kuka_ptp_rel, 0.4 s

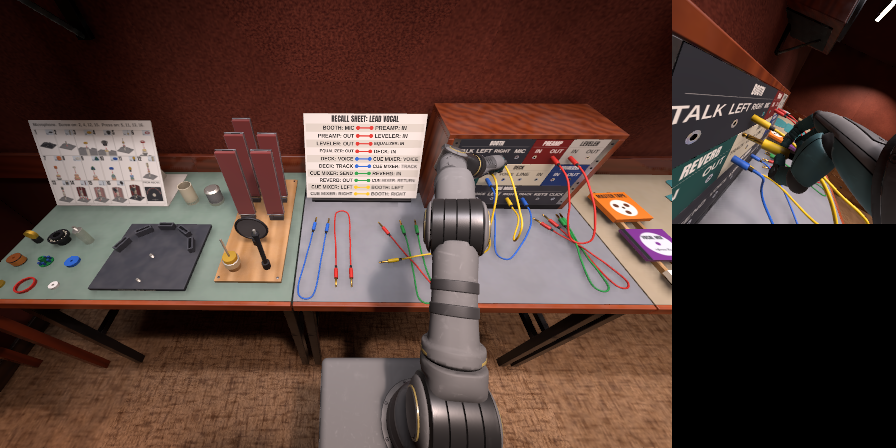R joints 4 51 -19 62 115 -46 -59, 649 -302 219, 39 -44 -81, -1 -88 47, 1, tips 15 28 90, 16 47 91, 6 38 52. Torso joints 560. Base. Head 0 49. Camera 19 158 710, 66 0 -75, 0 -100 0

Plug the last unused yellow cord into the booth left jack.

PTP_REL {A1 0.23, A2 0.50, A3 0.28, A4 -0.93, A5 0.22, A6 -0.27, A7 -0.44}
GRIP(0.0)
SET_thumb({thumb_x -0.4, thumb_y -5.3, thumb_z 3.1})
SET_index({index_x -1.2, index_y 5.0, index_z 2.7})
